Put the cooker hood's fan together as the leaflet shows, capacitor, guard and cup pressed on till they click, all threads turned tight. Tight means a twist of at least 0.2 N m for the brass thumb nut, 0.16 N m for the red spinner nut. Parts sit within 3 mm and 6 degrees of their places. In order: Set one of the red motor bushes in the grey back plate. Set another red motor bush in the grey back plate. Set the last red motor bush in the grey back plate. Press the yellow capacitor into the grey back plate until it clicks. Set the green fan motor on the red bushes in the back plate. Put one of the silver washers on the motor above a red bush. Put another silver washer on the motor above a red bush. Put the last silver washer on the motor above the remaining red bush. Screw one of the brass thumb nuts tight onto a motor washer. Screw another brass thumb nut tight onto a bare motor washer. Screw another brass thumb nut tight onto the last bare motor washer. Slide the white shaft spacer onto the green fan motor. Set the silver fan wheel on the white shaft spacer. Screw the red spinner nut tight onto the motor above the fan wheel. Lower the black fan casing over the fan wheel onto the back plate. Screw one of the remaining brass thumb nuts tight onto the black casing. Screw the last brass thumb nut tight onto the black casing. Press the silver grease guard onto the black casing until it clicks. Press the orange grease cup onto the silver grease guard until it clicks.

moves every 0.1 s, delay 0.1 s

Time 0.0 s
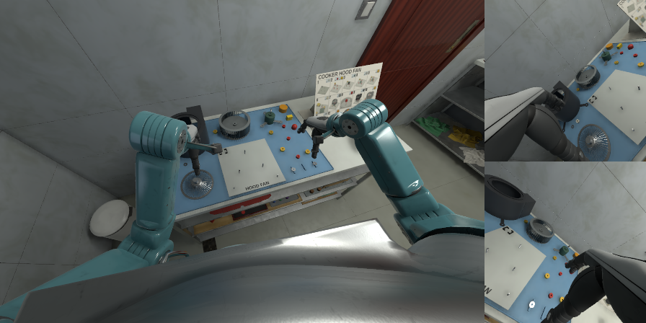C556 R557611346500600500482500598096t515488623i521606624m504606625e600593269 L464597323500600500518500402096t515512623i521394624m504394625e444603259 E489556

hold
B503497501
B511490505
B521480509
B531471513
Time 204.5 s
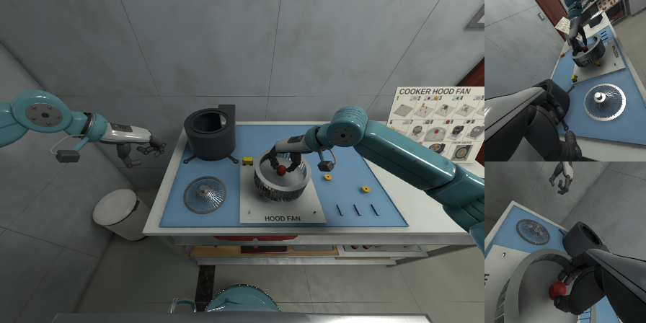C549 R531600334500600499419500559025t510526624i524565625m506568625e608566280 L430589331499600500422499438021t517478606i517428608m506457574e368537260 E500549

R500494500t503492500i500509500m500507500
Rt504493501i500508501
hold
Rt502498500i500502500
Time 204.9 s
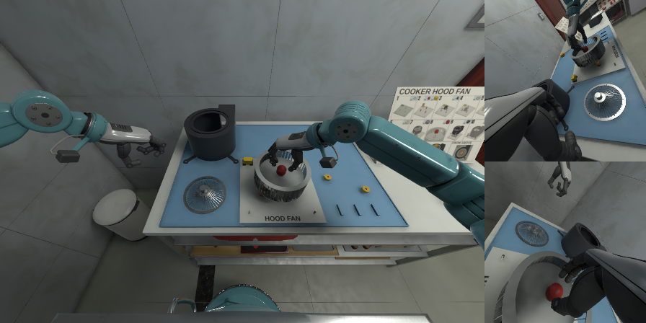C549 R531598334500600499419500559039t513520624i524573625m506574625e608565280 L430589331499600500422499438021t517478606i517428608m506457574e368537260 E500549

hold
Rt501500500
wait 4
R500500499
hold
hold
hold
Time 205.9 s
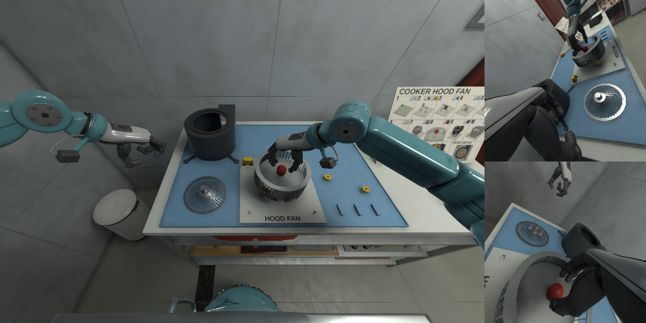C549 R531598334500600499419500559041t515519624i524574625m506575625e608566280 L430589331499600500422499438021t517478606i517428608m506457574e368537260 E500549

R501499502500499500500
R502500503
R501505502501499500500
R500511500
R500512500
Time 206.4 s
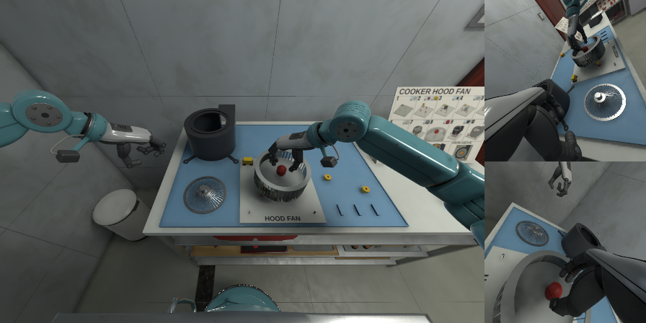C549 R531599335500600500418500558041t515519624i524574625m506575625e608566280 L430589331499600500422499438021t517478606i517428608m506457574e368537260 E500549

R500510500500502500500t500502500i499499500m500498500
R500506500500509500500t501507499i499498500m500497499
R500502500500518500500t500501500i500499500m500498500
R500501500500530500500t501507499i500497500m500497499
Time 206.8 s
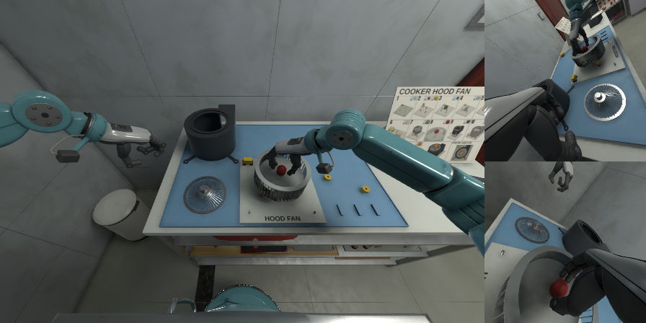C549 R531603335500600500422500562037t515521624i524573625m506573625e608568279 L430589331499600500422499438021t517478606i517428608m506457574e368537260 E500549

R500502500500539500500t500498500i500500501m500500501
R500501500500536500500
R500501500500526500500t500498500i500498500m500499500
R499501500500513500500t500499501i500494500m500495500
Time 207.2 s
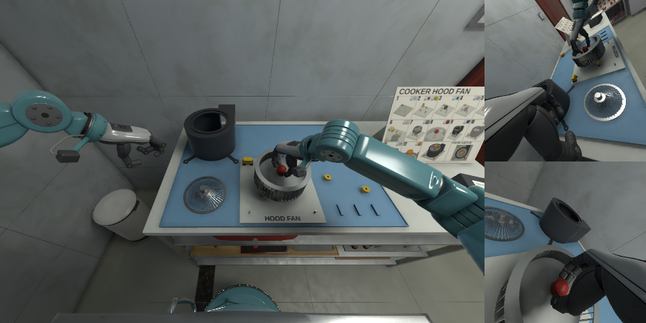C548 R531604335500600500460500592035t515522624i524573626m506572625e605572279 L430589331499600500422499438021t517478606i517428608m506457574e368537260 E500549

Ri500494500m500495500
Rt500499500i500495500m500495500
Ri500494500m500495500
Ri500499500m500495500
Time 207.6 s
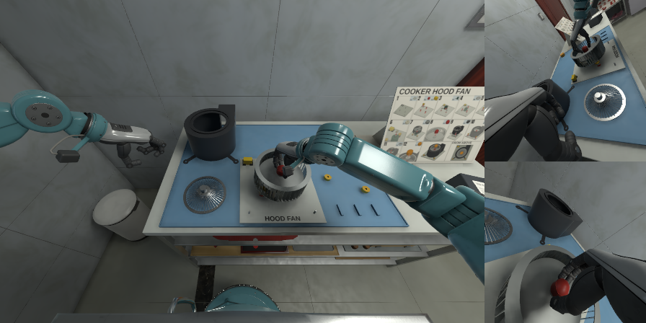C549 R531604335500600500471500596030t515521624i524567626m506567625e603573280 L430589331499600500422499438021t517478606i517428608m506457574e368537260 E500549

Rt500504499i500497499m500499499
R501500499500500500500t501513498i499494498m500496498
Rt502522495i498489497m500491496
Rt502526492i498485495m499487494
hold
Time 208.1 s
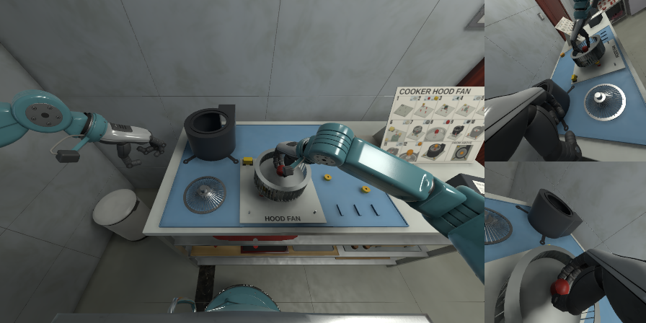C549 R531604335500600500471500596024t516526624i524565626m506565625e603573280 L430589331500600500422499438021t517478606i517428608m506457574e368537260 E500549

Rt502525491i497483494m499486494
hold
Rt501518495i497487496m500490497
Rt501520494i498486496
Rt501519494i498487496
Rt501517495m501491496
R500500500500501500500
R500500500500508500500
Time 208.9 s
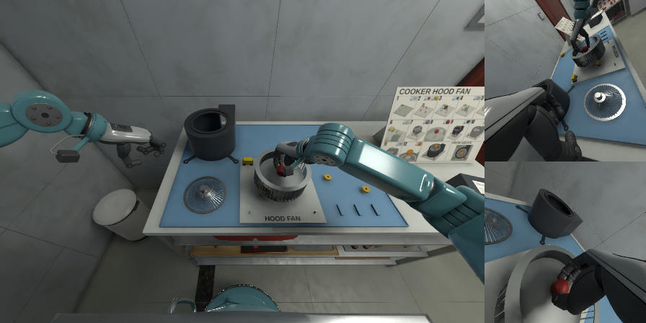C549 R531604335500600500471500596023t516526624i525565626m506564625e603573280 L430589331500600500422499438021t517478606i517428608m506457574e368537260 E500549

R500500500500515500500
R500500499500516500500t501518495
R500500499500514500500t503520494m499490496
R501500500500513500500t505522493i497486495m499488495
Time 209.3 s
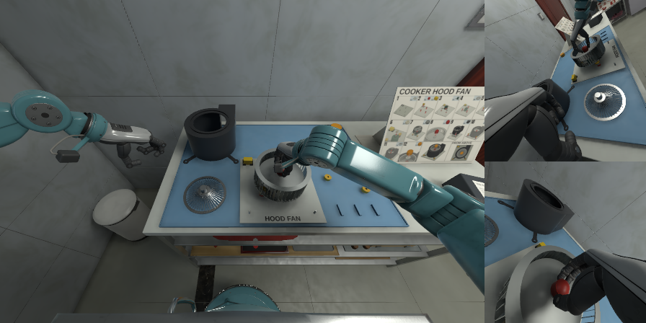C549 R531604335500600500490500599023t512527624i525564625m507564625e600575282 L430589331500600500422499438021t517478606i517428608m506457574e368537260 E500549

R501500500500513500500t507525492i497485495m499487495
R501499500500510500500t508526492i497484495
R500499500500506499500
R500500500500505499500t510526491
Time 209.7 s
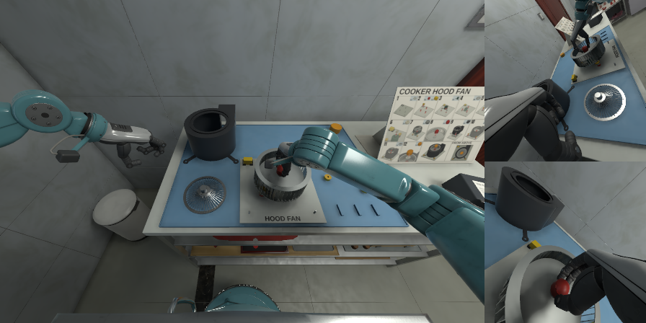C549 R531604335500600500505500600021t510527623i525563625m506563625e596576283 L430589331499600500422499438021t517478606i517428608m506457574e368537260 E500549

R500500500500505500500
R501500500500504500500
R501500500500504500500t512526491m499488495
R500500500500500500500
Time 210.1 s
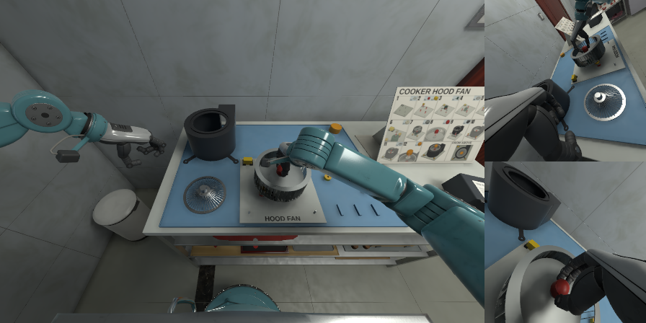C549 R531604335500600500512500599020t510528623i525563626m506563625e594577284 L430589331500600500422499438021t517478606i517428608m506457574e368537260 E500549

R500500500500498500500
Rt513526491i496485494
hold
hold
Rt514527490
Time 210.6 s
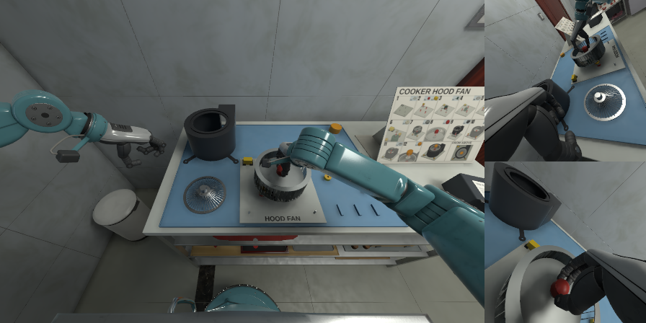C549 R531604335500600500509500600020t511527623i524563625m505563625e594577284 L430589331499600500422499438021t517478606i517428608m506457574e368537260 E500549

Lt500501504i500496506m499500504
Lt501510513i501486514m499496521
Lt501522517i502474516m498475542
Lt500530512i506476510m500451543
Rt515527490i496483494 Lt499523504i506483501m500444526
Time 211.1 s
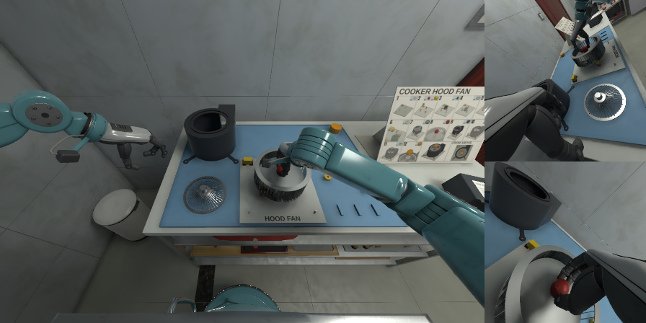C549 R531604335500600500509500600020t511528623i525563625m505563625e594577284 L430589331499600500422499438054t518494622i518406625m504444609e368537260 E500549

Lt497512499m502464507
Lt498504499i502496499m501482500
Lm501493500
Rt516527490 Lt499501500
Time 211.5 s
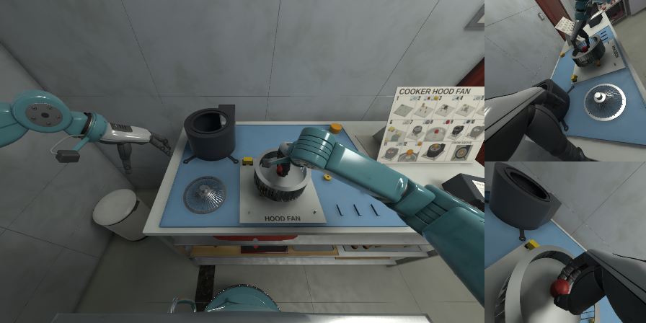C549 R531604335500600500509500600021t511527624i523564625m505563625e594577284 L430589331499600500422499438096t516512623i524394624m506395625e368537260 E500549

hold
Rt513521494i498487496m500491497 L500499501t500498501i500503501m500503500
Rt504507499i499496499m500497499 L501494503t500492501i500508501m500509499
R499499500t500499500i500501500m500501500 L504488509501499499500t500487501i500511501m500512500
R499499500t500499500i500501500m500501500 L511485523503496497500t500488500i500512500m500512500
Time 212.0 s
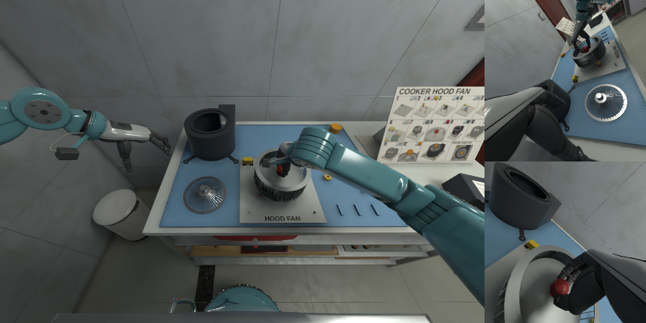C549 R531604335500600500509500600022t511526624i524564626m505563625e594577284 L430587332500600500422500438091t515506624i524400626m506400625e368537261 E500549

R499498500t501499500i500502500m500502500 L518485537504493495500t500488500i500511500m500513500
Rt501498500i500502500m500502500 L523489548506492494500t500489500i500511500m500512500
R500498500t501495500i500506500m500506500 L525495554507491493500t500494500i500502500m500502500
R500498500t503493500i500507500m500508500 L526500556507491493500t500488500i500504500m500504500e525501535
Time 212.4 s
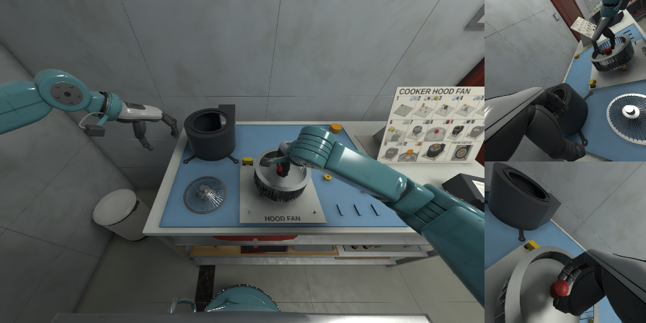C549 R531603335500600500510500599030t511523624i524568626m505567625e594577284 L440581352508599508430511429061t515491624i524415626m506415625e376536275 E500549

R500497500t503496501 L525505554508491494500t500497500i500503500e528502535
R500495500m501503500 L522510547507492495500t500495500i500504500m500504500e525507527
R500493500t501501500m501501500 L518515537506493496500t500503500i500501500m500501500e522510522
R500489500t501501500 L511515524504496497500i500501500e514509512
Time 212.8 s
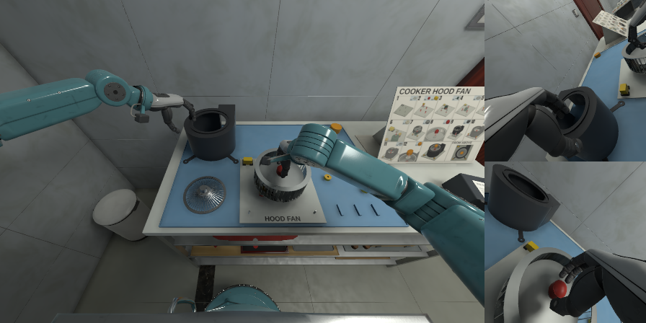C549 R531601335500600500510500599039t514519625i524573626m506573625e594576285 L450585373515597518440523423053t515486624i524418626m506418625e387538287 E500549

R503487500500499500500 L505514511503498498500
R516484501500494500500 L501507504
R533485502500488500500
R548489504500483500500
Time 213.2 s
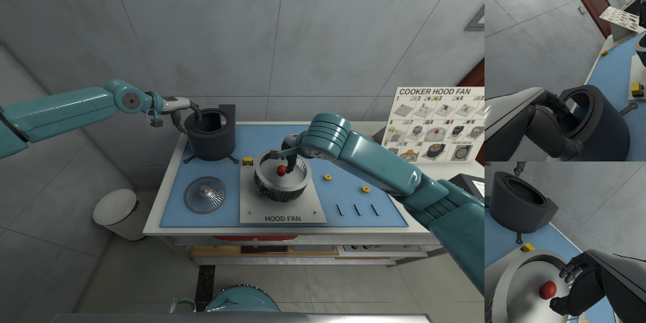C549 R538595335500600501501499600039t515520625i524574626m506573625e601572282 L452588376516597521442526423055t515488624i524418626m506418625e389541289 E500549

R555496504499480500500
R558500504499479500500
R558502504500479500500
R558504504500479500500
